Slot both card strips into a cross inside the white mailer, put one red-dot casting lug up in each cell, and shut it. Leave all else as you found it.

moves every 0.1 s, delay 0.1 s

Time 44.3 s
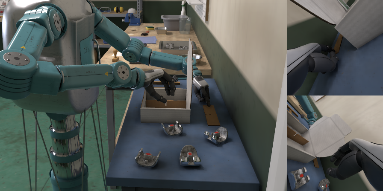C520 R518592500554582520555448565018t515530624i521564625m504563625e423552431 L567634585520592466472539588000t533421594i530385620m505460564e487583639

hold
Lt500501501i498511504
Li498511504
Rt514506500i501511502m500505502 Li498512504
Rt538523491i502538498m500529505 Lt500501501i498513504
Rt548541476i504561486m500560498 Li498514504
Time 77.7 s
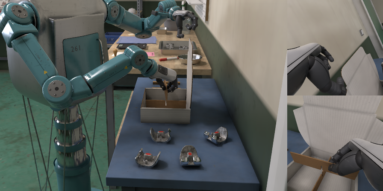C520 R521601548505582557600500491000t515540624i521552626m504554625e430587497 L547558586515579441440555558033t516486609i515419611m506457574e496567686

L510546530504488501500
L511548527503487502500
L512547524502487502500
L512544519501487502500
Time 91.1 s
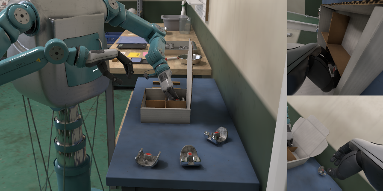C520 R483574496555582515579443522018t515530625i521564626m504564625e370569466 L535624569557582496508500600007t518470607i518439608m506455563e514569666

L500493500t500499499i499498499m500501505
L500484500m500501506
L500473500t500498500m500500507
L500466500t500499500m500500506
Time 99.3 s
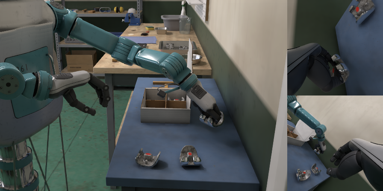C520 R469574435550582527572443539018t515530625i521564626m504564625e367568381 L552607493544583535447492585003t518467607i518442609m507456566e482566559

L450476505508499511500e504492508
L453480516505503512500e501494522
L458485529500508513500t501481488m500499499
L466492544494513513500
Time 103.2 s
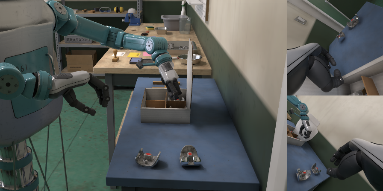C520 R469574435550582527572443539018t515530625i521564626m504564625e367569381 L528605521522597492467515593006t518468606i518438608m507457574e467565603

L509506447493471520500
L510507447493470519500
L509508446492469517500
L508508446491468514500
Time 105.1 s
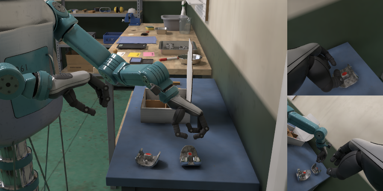C520 R469574435550582527572443539018t515530625i521564626m504564625e367569381 L533613462500592461400500501006t518468606i518438608m507457574e471581544

hold
hold
L499510496t499506502i499495500
L499520491
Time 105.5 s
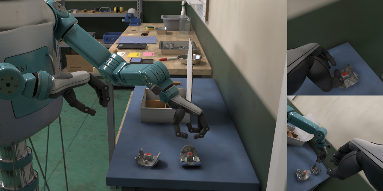C520 R469574435550582527572443539018t515530625i521564626m504564625e367568381 L533614462500592461400500501008t518469607i518437608m507457574e471581543

L499524489t499504500
L499522490t500501499
L499519493
L500514494
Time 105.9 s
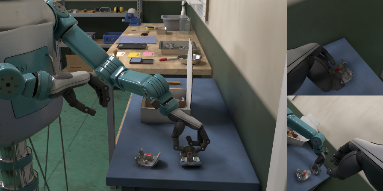C520 R469574435550582527572443539018t515530625i521564626m504564625e367569381 L533624458499592461400500501013t517473607i517433608m507457574e468582539

L500507497
hold
L500501500
Lt500501500
Li500499500
Lt500497500i500503500
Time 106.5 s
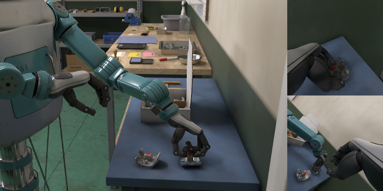C520 R469574435550582527572443539018t515530625i521564626m504564625e367569381 L533625457500592461400500501014t517474606i517433608m507457574e468582538

Lt500495500i500505500
hold
Li501505500
L500501500t500498500i501505500
Lt500498500i501505500
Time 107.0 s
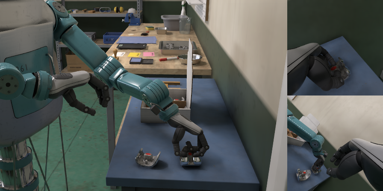C520 R469574435550582527572443539018t515530625i521564626m504564625e367569381 L533625457500592461400500501006t518469606i518439608m507457574e468582538

Lt500497500i500503500
Lt500499500i500501499
Lt501495497i501507496m500500499
Lt502488494i503513492m500500497
Lt502483491i504518489
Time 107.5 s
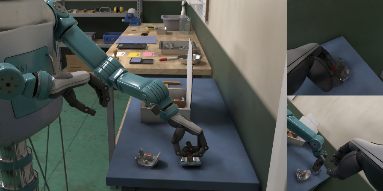C520 R469574435550582527572443539018t515530625i521564626m504564625e367569381 L533626457500592461400500501003t518467606i520441608m507457573e468582538

L500499499m500500497
L500490500t501482490i500518489m500500497e505496503
L500480501i503519488m500500497
L500467503498500498500t503481488m500500497
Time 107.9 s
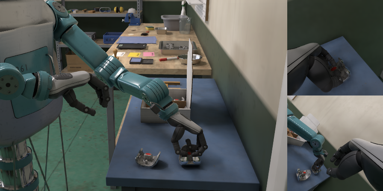C520 R469574435550582527572443539018t515530625i521564626m504564625e367569381 L533622457500592461400500501003t517467607i519442609m507457569e469581539

L498462508496499497500
L496467520492497493500m500500497
L492477533487495488500
L489484547481493483500m500500497
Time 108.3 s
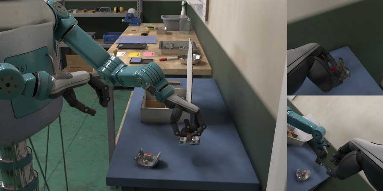C520 R469574435550582527572443539018t515530625i521564626m504564625e367568381 L532609465511586451401511496003t517467607i519442609m507457566e468586551

L486485555477493479500
L484486559476492478500e450530564
L484488559477490479500m500499499e442526551
L485490558481487483500e437523533
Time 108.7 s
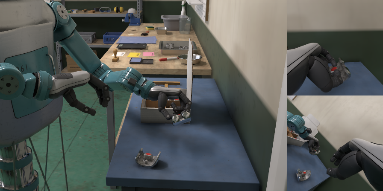C520 R469574435550582528572443539018t515530625i521564626m504564625e367569381 L527602488541558429409535476003t517467607i519442609m507456564e448599578

L485491557485483487500e436519516
L485493556490478494500e442515503
L485495554494473502500e453512492
L487497550498469509500e468510482
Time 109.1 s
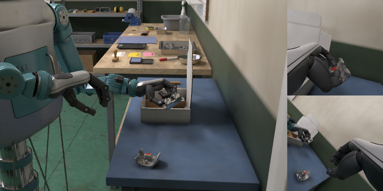C520 R469574435550582527572443539018t515530625i521564626m504564625e367568381 L521598512566543438425537445003t517467607i519442609m507456563e424606581

L489498546501468515500
L491501546502469519500e498506476
L492502549501471521500e511503482
L493504552500473523500e519500487
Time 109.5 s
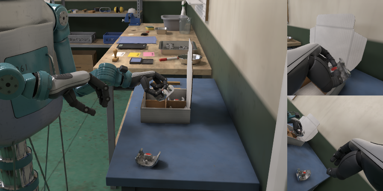C520 R469574435550582527572443539018t515530625i521564626m504564625e367569381 L518599534574561470448522417003t517467607i519442609m507456563e422608573

L494506555499474524500e523499488
L495507555498476525500e525497490
L496508554497479524500e526496492
L497509547497482521500e524495496
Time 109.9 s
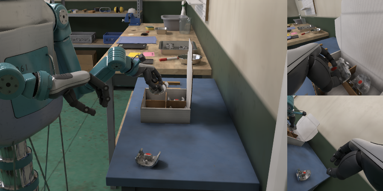C520 R469574435550582527572443539018t515530625i521564626m504564625e367568381 L515603558555583491475506403003t517467607i519442609m507456563e431607570

L498512539497485518500
L499521528498489513500
L499531517499493507500
L499535507500497503500e487503505
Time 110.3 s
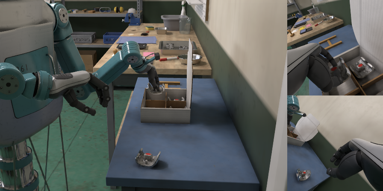C520 R469574435550582527572443539018t515530625i521564626m504564625e367569381 L514612571540592496491500400003t517467607i519442609m507456563e434606569

L499532502e487502508
L500526500e490501506
L500518499
L499509499
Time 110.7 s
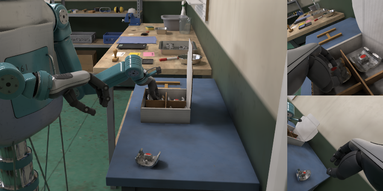C520 R469574435550582527572443539018t515530625i521564626m504564625e367569381 L514624572539592496491500400003t517467607i519442609m507456563e429607572

L499502500
hold
hold
L500499500500500500500
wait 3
L500500500t503488493i502511493
Lt500498499i500502499
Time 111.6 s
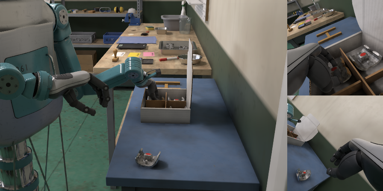C520 R469574435550582527572443539018t515530625i521564626m504564625e367569381 L514624572539592496491500400003t517467607i519442609m507456563e429607572

Lt499501500i499499500
Lt499502500i499498500
Lt500503501i500497500
Lt500503500i500497500
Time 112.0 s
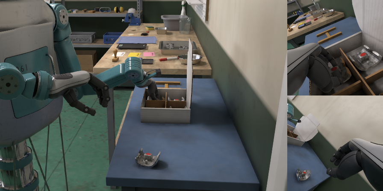C520 R469574435550582527572443539018t515530625i521564626m504564625e367569381 L514624572540592496491500400006t517469607i519441609m507456563e429607572

Lt500501499i499497499m500501504
Lt500498499m500501507
L500497500i499500499m500501507
L500490500500500501500m500500506
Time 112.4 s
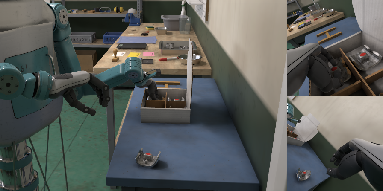C520 R469574435550582527572443539018t515530625i521564626m504564625e367569381 L514624572539592496491500400007t517470607i518437608m507457568e429607572

L500480500m500500504
L500471500
L501468501501502499500m500500502e513497495
L502474501503506498500e506499495
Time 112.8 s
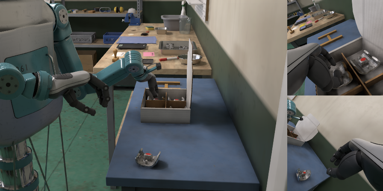C520 R469574435550582527572443539018t515530625i521564626m504564625e367569381 L514614572539592496491500400006t517468607i518438608m507457573e434606571

L503484500505510497500
L504497499507515496500t501500500
L503504495509519495500
L500505487511522495500
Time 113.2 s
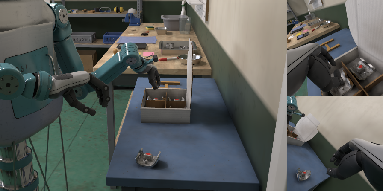C520 R469574435550582527572443539018t515530625i521564626m504564625e367569381 L516609572543590497474509404006t517468607i518438608m507457574e429606575

L497501479512523496500
L495499474513524496500e486496522
L494497472513523497500e490494522
L493496470512523497500e495494519
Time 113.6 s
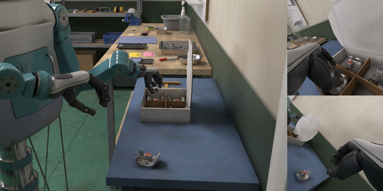C520 R469574435550582527572443539018t515530625i521564626m504564625e367569381 L514610562547588498445528422006t518468607i518438608m507457574e423605584

L493495469512523497500e498494517
L493495468513523498500e501494516
L493493468513523498500
L493494468513523498500
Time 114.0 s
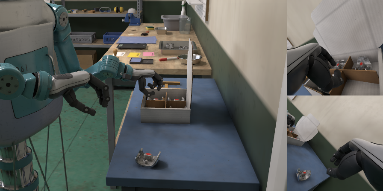C520 R469574435550582527572443539018t515530625i521564626m504564625e367569381 L511607549550587499424543451006t518468607i518438608m507457574e424602590

L492494468513523498500
L493494468513523498500
L493494467512524498500
L493496467512524498500e517490510
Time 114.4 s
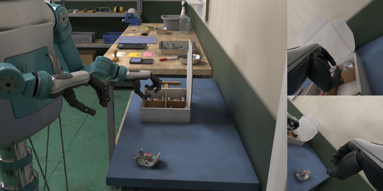C520 R469574435550582527572443539018t515530625i521564626m504564625e367569381 L508605535553585498415552488006t518468607i518438608m507457574e428600594

L493496467513523497500e519490508
L493498467513523497500e520492505
L493499466513523498500e521493502
L493501466513523498500
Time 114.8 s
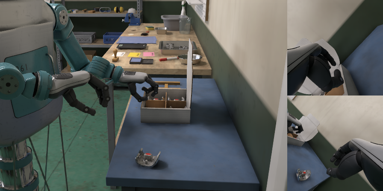C520 R469574435550582527572443539018t515530625i521564626m504564625e367569381 L505603521555583497420554527006t518468607i518438608m507457574e437597596

L493501466513523498500
L493503466513523498500
L494504465512524498500
L494506464512524498500
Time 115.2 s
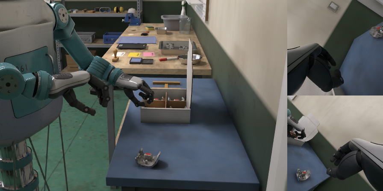C520 R469574435550582527572443539018t515530625i521564626m504564625e367569381 L502604506557582494437548562006t518468607i518438608m507457574e446594593

L494506464513523498500
L494507464513523498500
L494508464513523498500
L495509464512523498500
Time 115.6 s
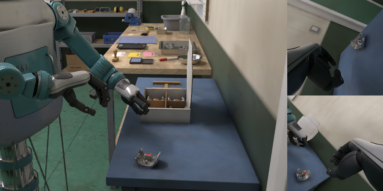C520 R469574435550582527572443539018t515530625i521564626m504564625e367569381 L499607491557581491465535587006t518468607i518438608m507457574e457590586

L495509463512523498500e530484477
L494508463513523498500e530482474
L494508464513523498500
L494508465512523498500
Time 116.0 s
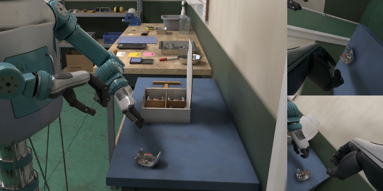C520 R469574435550582527572443539018t515530625i521564626m504564625e367568381 L497611475557581487497517598006t518468607i518438608m507457574e469584574

L495507468511521498500
L496505474509517499500
L497504482506512500500
L499502491503506500500
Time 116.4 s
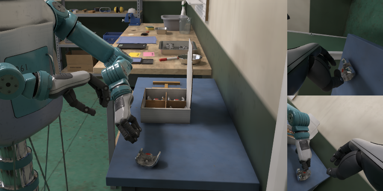C520 R469574435550582527572443539018t515530625i521564626m504564625e367568381 L495614462556582484525502597006t518468607i518438608m507457574e475577564

hold
L500500500
hold
L502504500t499505500i499496500
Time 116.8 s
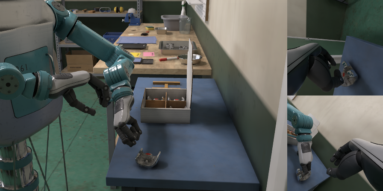C520 R469574435550582527572443539018t515530625i521564626m504564625e367568381 L494614461555582484528500596006t518468607i518438608m507457574e476577563

L508512498t499506500i499495500
L513518496
L515520496
L513518497
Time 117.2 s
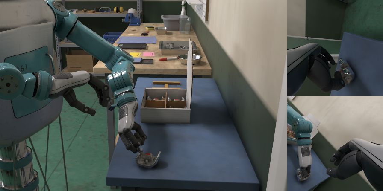C520 R469574435550582527572443539018t515530625i521564626m504564625e367568381 L499620460555582484528500596014t517474607i517433608m507457574e475578561

L510515497
L507511498
hold
hold
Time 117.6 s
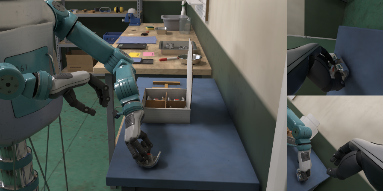C520 R469574435550582527572443539018t515530625i521564626m504564625e367568381 L502625459555582484528500596014t517474607i517433608m507457574e475579560

Lt500498500i500502500
Lt501495500i501505500
hold
Li500505500
Lt500498500i500505500
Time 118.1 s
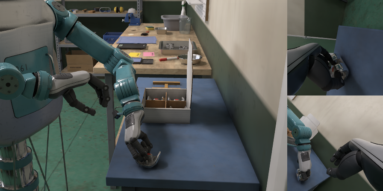C520 R469574435550582527572443539018t515530625i521564626m504564625e367568381 L502625459555582484528500596008t518470607i518437608m507457574e475579560

Lt500498500i500500499
Lt500497500i500499500
Lt500497500
L500501500t500497499
Lt500500499i500502499
